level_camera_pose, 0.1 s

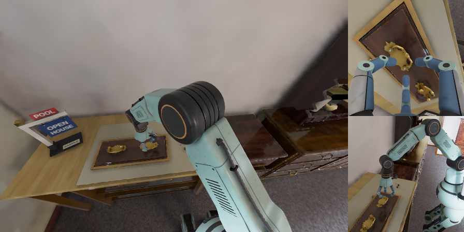R -166 619 366, 0 100 0, -82 0 -57, 45, tips 0 -31 141, 26 15 140, -26 15 140. Base. Camera 724, 0 72 69, 100 0 0
R459655341500600500418500443045t500500500i500500500m500500500 B500500500

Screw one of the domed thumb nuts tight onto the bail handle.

R459655341500600500418500443134t500453507i543525507m457525507
